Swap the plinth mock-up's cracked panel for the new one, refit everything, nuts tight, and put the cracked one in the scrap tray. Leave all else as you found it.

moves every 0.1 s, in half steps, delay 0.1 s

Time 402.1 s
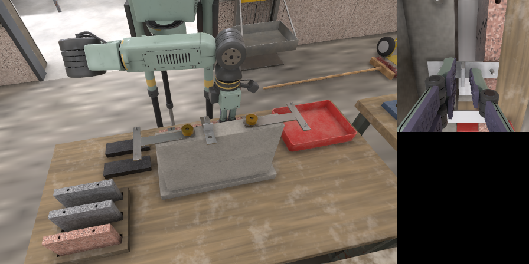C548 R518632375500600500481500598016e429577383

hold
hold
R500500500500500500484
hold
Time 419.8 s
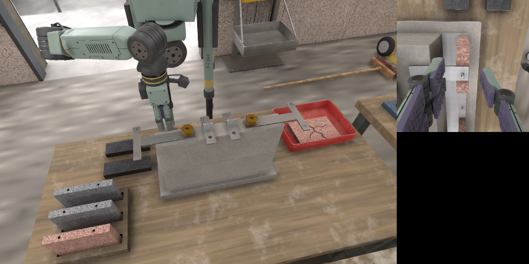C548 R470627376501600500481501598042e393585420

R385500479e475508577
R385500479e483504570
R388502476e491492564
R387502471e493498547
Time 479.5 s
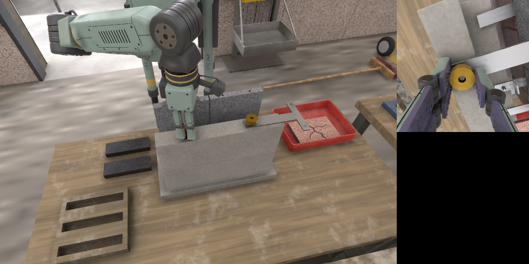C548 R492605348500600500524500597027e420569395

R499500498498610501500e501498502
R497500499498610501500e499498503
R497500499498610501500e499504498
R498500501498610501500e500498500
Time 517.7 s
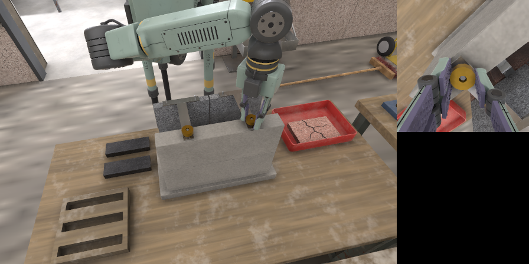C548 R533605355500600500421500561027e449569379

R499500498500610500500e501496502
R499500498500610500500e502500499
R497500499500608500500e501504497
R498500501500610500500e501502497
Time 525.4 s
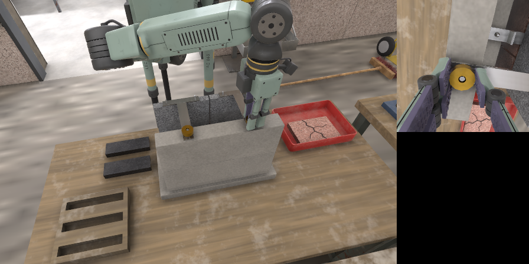C548 R533605355500600500476500597027e449569379

R499500498500610500500e500500500
R499500498500610500500e501506497
R499500498500610500500e499502498
R497500499500610500500e499500498
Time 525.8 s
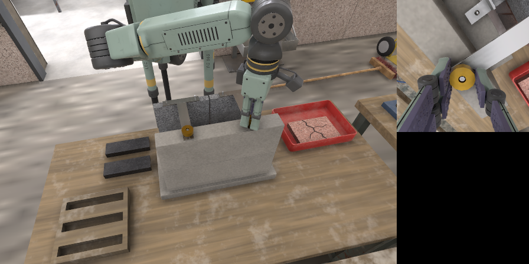C548 R533605355500600500552500586027e449569379

R497500499500610500500e499496503
R497500499500608500500e501500502
R498500501500608500500e501498502
R498498501500610500500e500506496
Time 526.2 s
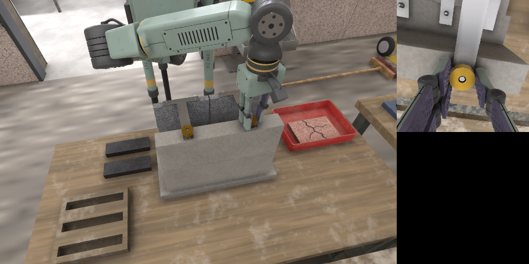C548 R533606355500600500597500525027e449569379

R498498501500608500500e501496502
R498498501500612500500e502500499
R499498503500612500500e500492504
R501498502500614500500e502500499
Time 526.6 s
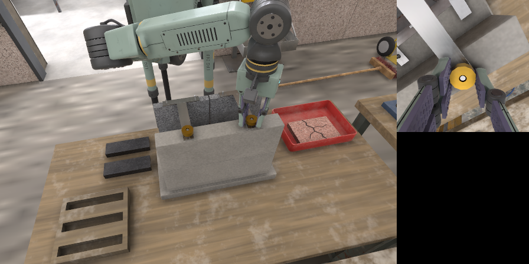C548 R532606355500600499587499451027e448569379

R502498504502610499500
R501498502502588499500e500484509
R498498501500564500500
R499498503500536500500
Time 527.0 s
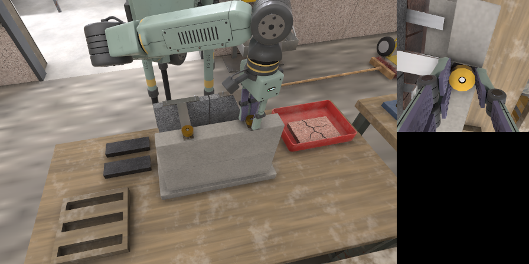C548 R532606355500600500534500406027e449567380

R501498502
hold
hold
R503498501500500500514
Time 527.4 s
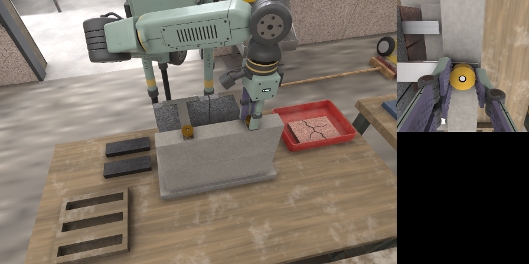C548 R532606355500600500519500402026e448566381

hold
hold
hold
hold
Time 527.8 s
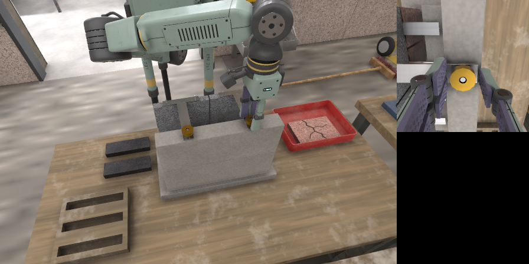C548 R533606355500600500519500402041e449566381

hold
R500498500500478500500
R500500500500436500500
R500500500500404500500
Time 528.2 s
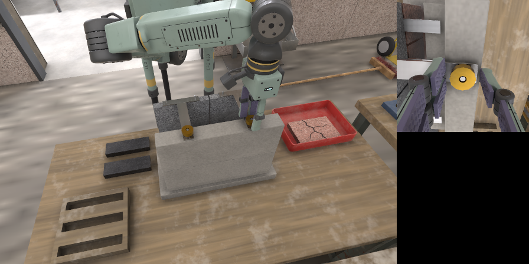C548 R533605355500600500529500404041e449566380

R500502500500392500500e505544475
R500500500500404500500
R500500500500426500500
R500488500500446500500
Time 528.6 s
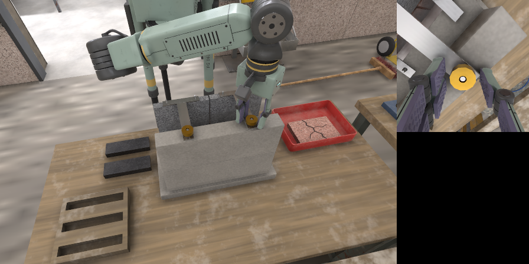C548 R532605355500600500584500445041e450574376

R501466502500456500500
R490458503500460500500
R473466505500460500500
R446482504500460500531e457500514
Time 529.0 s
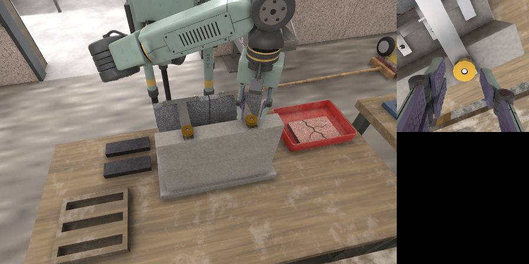C548 R531599355500600500597500475041e451574375

R418494507500460500500e427500525
R399498510500460500500e408494540
R389500513501458502500e403498547
R388500514501458502500e405500555
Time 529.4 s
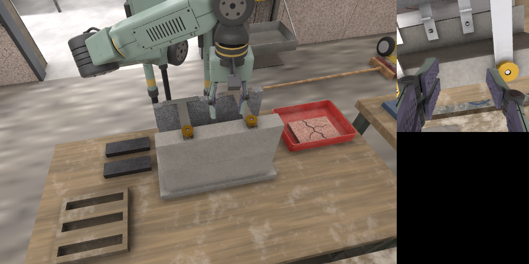C548 R514598357500600499600500504060e438574380

R389500513501460502500e410502561
R387500513501460502500e411496572
R387500513501460502500e417494578
R388500514501458502500e424498579
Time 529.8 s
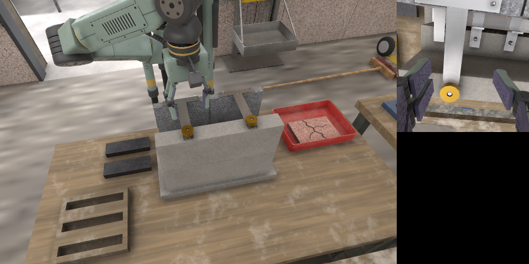C548 R491598359500600499595500533072e418574392

R389500513503460501500e434502580
R391500512503460501500e439502582
R388498512501460502500e445504584
R387500513500458500500e452500589
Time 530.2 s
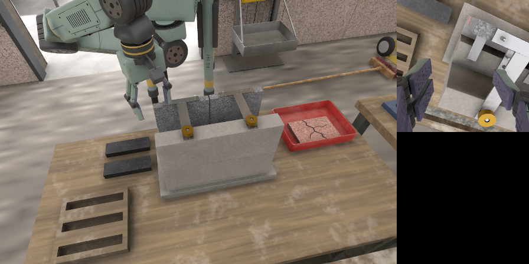C548 R468598362500600500581500558072e403574409

R387506513500458500500e460496591
R394518513501460502500e466500586
R405538512499460503500e469514573
R419566509499458503500e472522567
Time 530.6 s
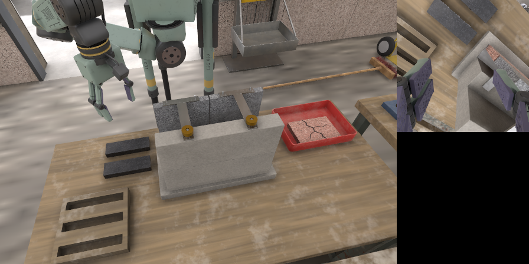C548 R445600364500600500561500579072e394575427

R444590505500458500500e474534550
R470602503500460500500e481530537
R488610499500460500500e482538521
R498610501499460503500
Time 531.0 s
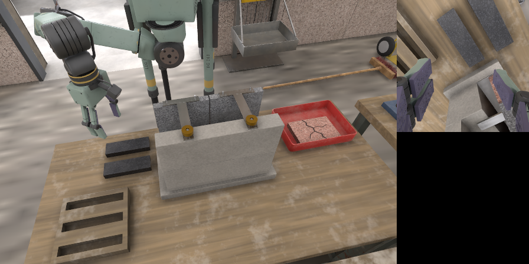C548 R435619365500600500536500593072e389581439

R501610502500460500500
R500612500500460500500
R500610500500460500500
R500598500498460501500
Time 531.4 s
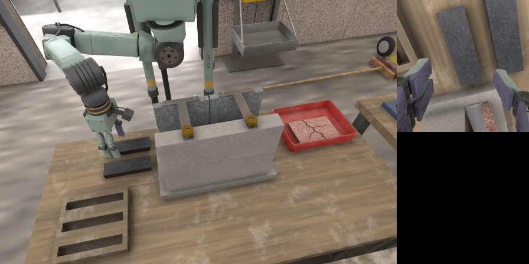C548 R435642365500600500507500600072e385593439

R500580500498460501500
R500552500500468500500
R500524500500484500500
R500504500
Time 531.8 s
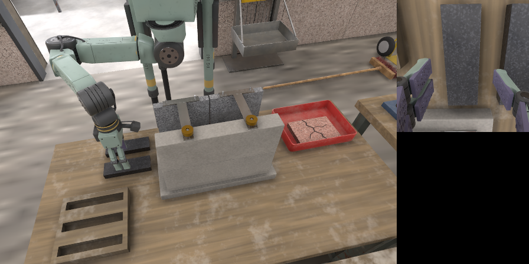C548 R435657365500600500482500598072e383604439

hold
hold
R500530500
R500558500
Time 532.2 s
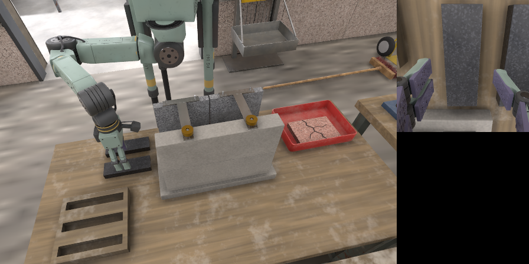C548 R435658365500600500482500598072e383604439

R502568499
R500556500
R500534500
hold
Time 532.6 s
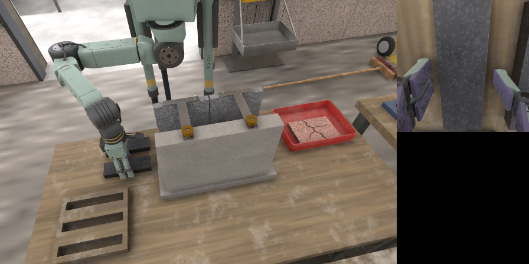C548 R435670365500600500482500598072e383610439

hold
R500500500500500500460
R500500500500500500460
R500500500500500500460
R500500500500500500460
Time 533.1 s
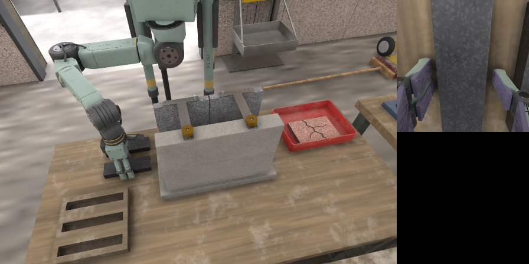C548 R435671365500600500482500598067e383611439

R500500500500500500460
R501500502500500500460
R501500502500500500490
R500500500500500500490
